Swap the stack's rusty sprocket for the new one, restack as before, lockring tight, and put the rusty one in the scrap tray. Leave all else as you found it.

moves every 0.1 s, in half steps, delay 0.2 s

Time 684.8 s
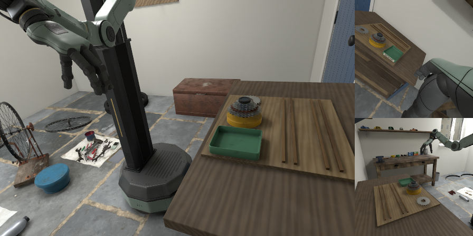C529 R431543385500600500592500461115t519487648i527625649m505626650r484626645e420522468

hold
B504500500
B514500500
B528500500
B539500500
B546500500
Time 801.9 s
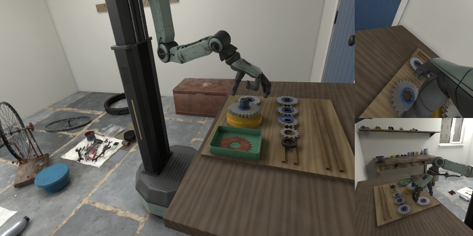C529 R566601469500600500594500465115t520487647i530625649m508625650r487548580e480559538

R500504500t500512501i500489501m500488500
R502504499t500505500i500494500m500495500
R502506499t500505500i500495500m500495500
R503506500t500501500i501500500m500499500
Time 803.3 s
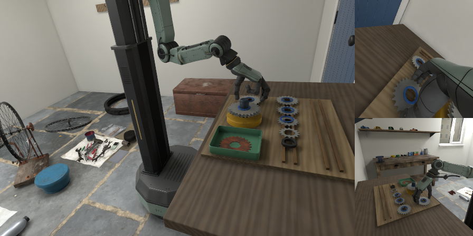C529 R567605469500600501594500466087t520503649i530609650m508609650r487548580e480559538

Rt500503500i500499500m500499500r500500499
Rt500507500i500499500m500498499r500500497
Rt500511500i500498500m500496499r500500496
Rr500500496
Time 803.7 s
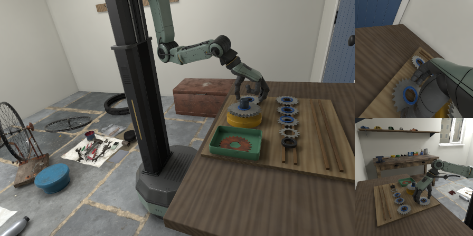C529 R567605469500600500594500466076t520507649i531602650m508603650r487548580e480559538

Rr500500496
Rr500500497
Rr500500497
Rr500501497
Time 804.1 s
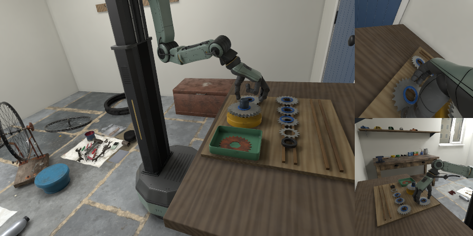C529 R567605469500600501594500466076t520509649i531603650m508604650r487548575e480559538

hold
Rt501515499i499494500m500492499r500501497
Rt501518499i499493500m500491499r500501497
R499486498
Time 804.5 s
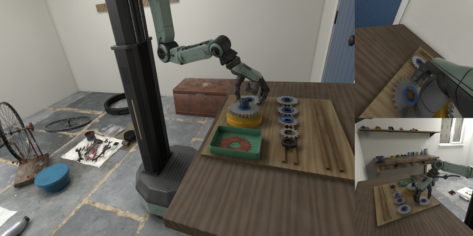C529 R567605469500600501594500466076t520509649i531603650m508604650r487549572e480559538

R499462498r500501498
R499438493r500502499
R494426487
R487424469
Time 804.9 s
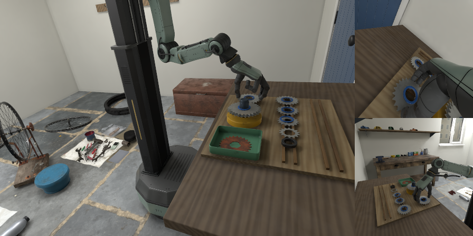C529 R567603469500600501594500466076t520509649i531603650m507605650r487550568e481559538

R479434450500500500500
R469450429
R462472414
R459490404
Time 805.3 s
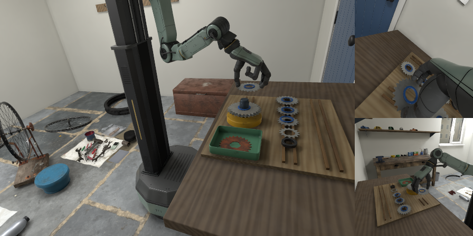C529 R565587464501600500594499466076t520509649i531603650m507605650r487552568e485558532

R456500401
R461504410
R468504428
R478502456
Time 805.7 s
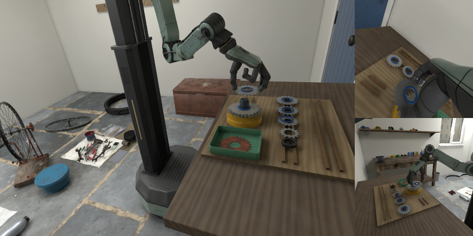C529 R555582442501600501594500466076t520509649i531603650m507605650r487552568e488556519

R490500482
hold
R501498502
R501498502498500501500
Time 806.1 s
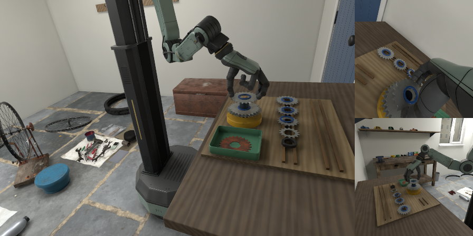C529 R550583431501600501594500466076t520509649i530603650m507605650r487552568e489554511

hold
hold
R501510502
R500518503500502500500
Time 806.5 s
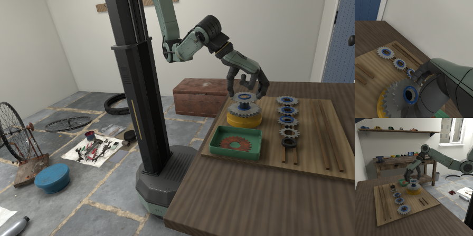C529 R550583431500600500594500466076t520509649i531603650m507605650r487552568e489554512

R500518503
R501516502
R500516500
R500512500
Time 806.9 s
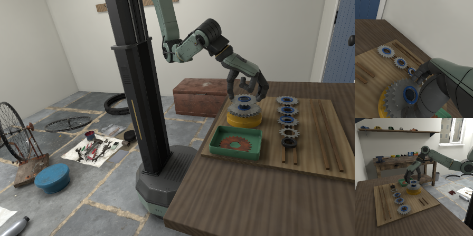C529 R550586431500600500594500465076t520509649i531603650m507605650r487552568e489554513

R500506500
hold
hold
hold
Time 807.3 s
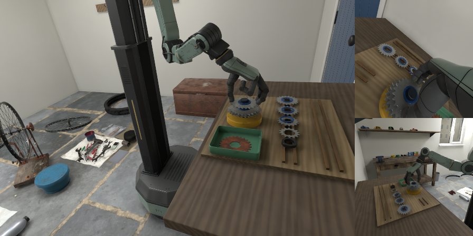C529 R550589431500600500594500465076t520509649i531603650m507605650r487552568e489554514

R500508500
R500516500
R500518500
R500516500
R500510500
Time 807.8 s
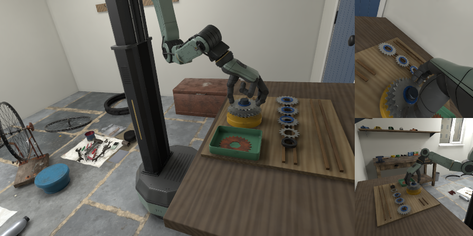C529 R550590431500600500594500466076t520509649i531603650m507605650r487552568e488555514

hold
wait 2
Rt500513500i500496500m501494499r500499502
Rt500502500i500501500m501500499r500497507
Rt500495500i500505500m501504500r500499508
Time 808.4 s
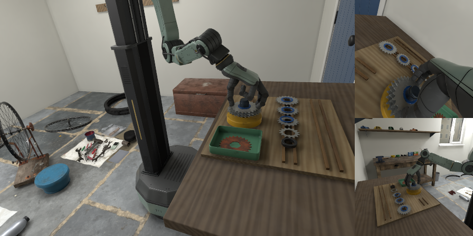C529 R550593431500600500594500465076t520509649i531603650m507605650r487552568e488555514

Rt500494500i500506500m500504500r500499507
Rt499493500i500506500r500499506
Rt499495500
Ri500501500
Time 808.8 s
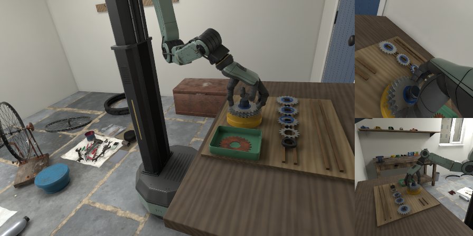C529 R550593431500600500594500465082t520506649i531607650m508608650r487550576e488555514

Ri500499500
Rt500501500
R501498502t501502500
R504478505t501501500i500499500m500499500
R511458507t501508501i500495501m500496500r500500498
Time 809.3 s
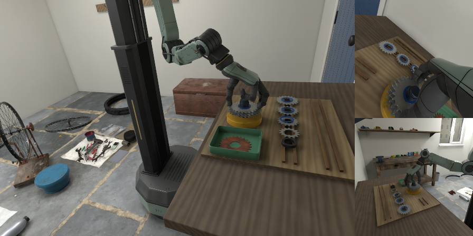C529 R550593431500600500594500465088t519502649i531609650m508609650r487549580e488555514

R531450515500498500500t500501500i500500501m501500500r500499500
R554456527i500501500m500501500r500500501
R575476536500496500500r500500501
R589494543
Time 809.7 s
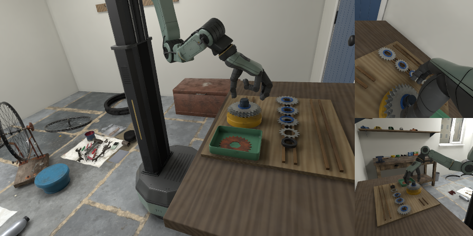C529 R555584434500600500594500466083t520506649i531607651m508607650r487548579e490554513

R591502546500498500500
R591502546502496499500
R591502546
R590504545499498498500
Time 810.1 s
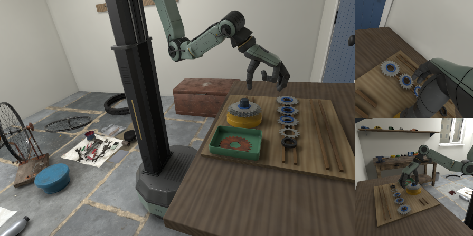C529 R574583444499600500595501468086t520504649i531608650m508608650r487548580e496553514

R589512543499496498500
R583524543
R565546534
R546564524500498497500
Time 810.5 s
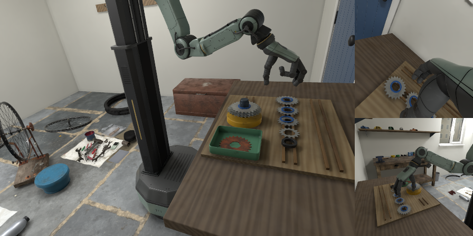C529 R594585453499600500596501471086t520504649i531608650m508608650r487548580e504552515

R526564512
R508554504
R500532500
hold
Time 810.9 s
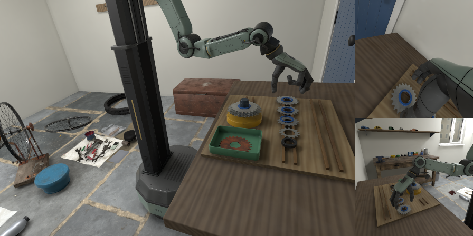C529 R604598458500600500596500472086t520504649i531608650m508608650r487548580e508551516

hold
hold
R502504499t500501500i500499500m500498500
R502508499t500504500i500496500m500495500
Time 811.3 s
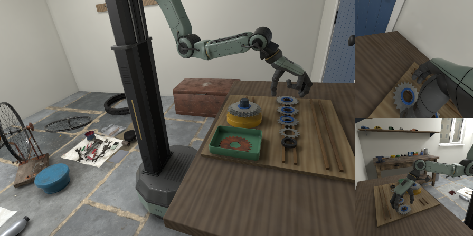C529 R604600458500600500596500472086t520504649i531608650m508608650r487548580e507551516

R502510499500498500500i500496500m500496500
R502512499t500501500i500500499m500499500
R502516499t500505500i500498500m500497500r500500499
R500520500t500501500i500499500m500499500r499500500
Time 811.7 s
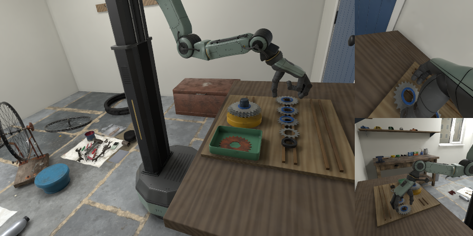C529 R604602458500600500596500473079t520507649i531605650m508604650r487548580e507551516

R498514501t500502500i500497500m500498500r499500500
Rt500499500i500499500m500501500r500500501
hold
R500502500
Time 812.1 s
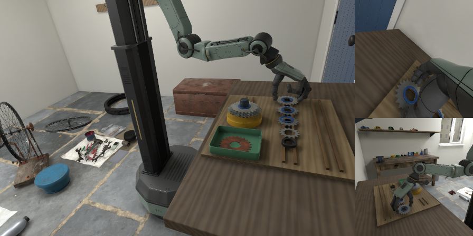C529 R604605458500600500596500473075t520509649i531603650m508603650r486548579e507551516

Rt500501500i500498500m500498500
Rt500504500i500494500m500495500
Rt500508500i500491500m500491500
Rt500511500i500494500m500488500
Rt500510500i500495500m500501500
Rt500500499i500499500m500499500
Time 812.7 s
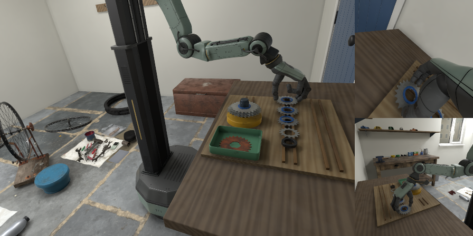C529 R604605458501600500596499473068t520512649i531597650m508600650r486548580e507551516

Rt500504500i500498500m500497499r500500498
Rt500507499i500496499m500494499r500500496
Rt501510500i500495500m500494499
Rr500500496
Rr500500497
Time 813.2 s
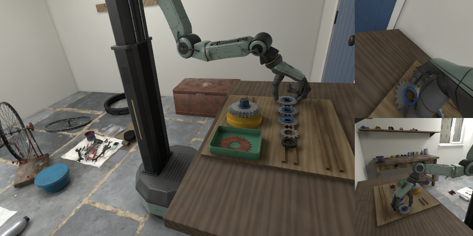C529 R604605458501600500596499473065t519513649i531595650m508599650r486548577e507551516

Rr500500497
Rr500501497
Rt501512499i499494499m500493499r500501497
R500502500t501517498i499492499m500491498r500501497
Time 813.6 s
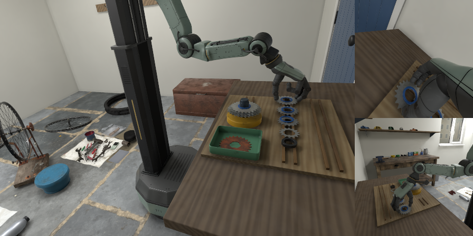C529 R604605458501600500596500473065t519513649i531595650m508599650r486549573e507551516

R500498500t501518498m500490498r500501497
R500478500r500501497
R499452498r500501498
R492434496
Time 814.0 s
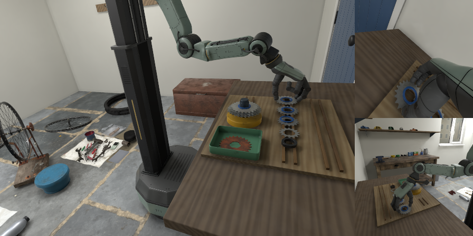C529 R604605458500600500596500473065t520513649i531595650m508599650r486550570e507551516

R482428491
R467430483
R453438475
R435456466501498502500
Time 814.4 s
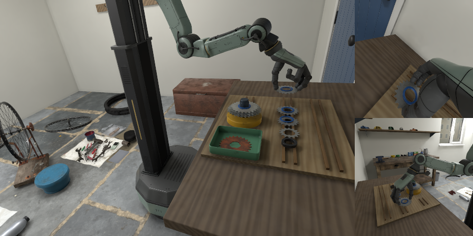C529 R602592457501600500596499473065t520513649i531595650m508599650r486551568e507551516

R421472459
R411490457
R407502455
R408504452
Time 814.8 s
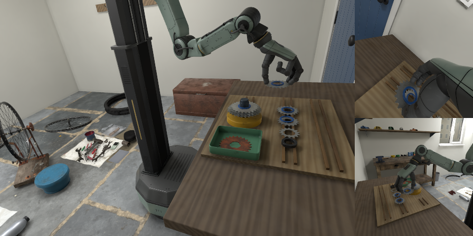C529 R586581449501600500596499473065t520513649i531595650m508599650r486551568e503552513

R409504454498498501500
R407506455
R410504455
R427502462
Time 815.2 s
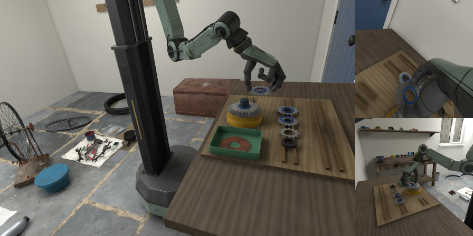C529 R565582438501600500597499474065t520513649i531595650m508599650r486551568e495553512

R447502471
R473502486
hold
R500500500
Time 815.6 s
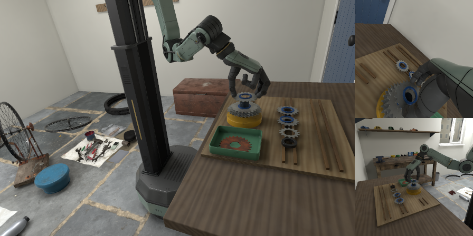C529 R551583431501600500597499474065t520513649i531595650m508599650r486551568e490553510

hold
R500500500
R501508502500498500500
R501518502
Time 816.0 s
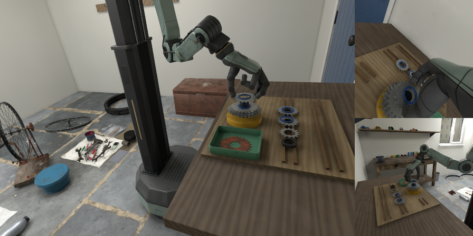C529 R550583431500600500597500474065t520513649i531595650m508599650r486551568e490553510

R501520502
R500516500
R500514500
R500512500
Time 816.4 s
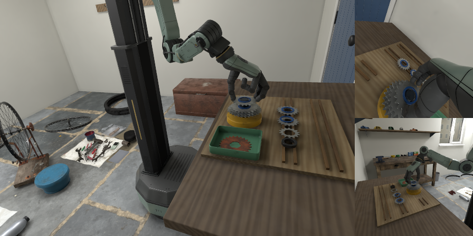C529 R551587431500600500597500475065t520513649i531595650m508599650r486551568e489553510

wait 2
R500500500
hold
R500502500
R500510500
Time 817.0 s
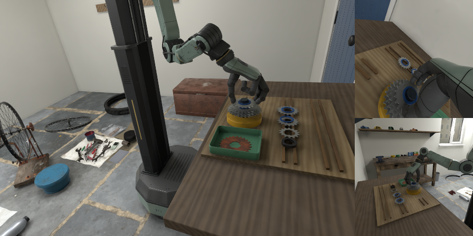C529 R551589431500600500597500475065t520513649i531595650m508599650r486551568e489554511

R500520500
R500514500
R500504500
hold
